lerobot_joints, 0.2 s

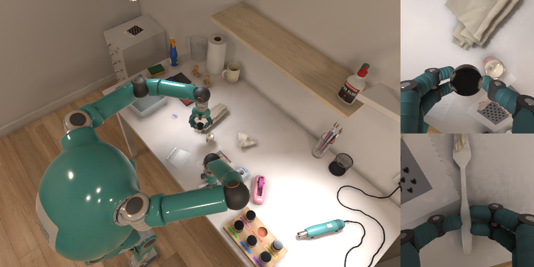R joints 123 65 -120 116 -89 51 2, 441 -197 5, -1 0 -100, -35 -94 0, 6, tips 0 -13 129, 12 10 130, -12 9 130. L joints 105 35 -63 72 -97 97 10, 583 48 114, -1 1 -100, 67 -74 -1, 32, tips 0 25 145, 12 -24 146, -12 -24 146. Torso joints 401. Base. Camera 7 -601 1305, 38 42 -82, 77 -64 3
{"right_j1.pos": 123.3, "right_j2.pos": 64.6, "right_j3.pos": -120.4, "right_j4.pos": 116.1, "right_j5.pos": -88.6, "right_j6.pos": 51.2, "right_j7.pos": 2.1, "right_grip.pos": 5, "right_thumb_x.pos": 0.0, "right_thumb_y.pos": -13.4, "right_thumb_z.pos": 128.7, "right_index_x.pos": 11.5, "right_index_y.pos": 9.7, "right_index_z.pos": 130.5, "right_middle_x.pos": -11.5, "right_middle_y.pos": 9.4, "right_middle_z.pos": 129.7, "left_j1.pos": 104.7, "left_j2.pos": 35.3, "left_j3.pos": -63.4, "left_j4.pos": 71.5, "left_j5.pos": -97.5, "left_j6.pos": 97.2, "left_j7.pos": 9.6, "left_grip.pos": 26, "left_thumb_x.pos": 0.0, "left_thumb_y.pos": 25.1, "left_thumb_z.pos": 145.1, "left_index_x.pos": 11.5, "left_index_y.pos": -24.5, "left_index_z.pos": 146.3, "left_middle_x.pos": -11.5, "left_middle_y.pos": -24.1, "left_middle_z.pos": 146.2, "t1.pos": 400.8, "forward.pos": 0.0, "left.pos": 0.0, "turn_left.pos": 0.0}

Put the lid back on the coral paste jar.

{"right_j1.pos": 124.2, "right_j2.pos": 63.7, "right_j3.pos": -122.2, "right_j4.pos": 115.9, "right_j5.pos": -88.7, "right_j6.pos": 49.8, "right_j7.pos": 2.4, "right_grip.pos": 0, "right_thumb_x.pos": 0.0, "right_thumb_y.pos": 3.6, "right_thumb_z.pos": 117.7, "right_index_x.pos": 11.5, "right_index_y.pos": -4.8, "right_index_z.pos": 122.3, "right_middle_x.pos": -11.5, "right_middle_y.pos": -7.0, "right_middle_z.pos": 118.8, "left_j1.pos": 106.4, "left_j2.pos": 31.4, "left_j3.pos": -64.7, "left_j4.pos": 68.6, "left_j5.pos": -97.3, "left_j6.pos": 96.0, "left_j7.pos": -13.5, "left_grip.pos": 14, "left_thumb_x.pos": 0.0, "left_thumb_y.pos": -6.1, "left_thumb_z.pos": 131.9, "left_index_x.pos": 11.5, "left_index_y.pos": 1.3, "left_index_z.pos": 136.4, "left_middle_x.pos": -11.5, "left_middle_y.pos": 1.9, "left_middle_z.pos": 136.1, "t1.pos": 399.3, "forward.pos": 0.0, "left.pos": -0.1, "turn_left.pos": 0.0}
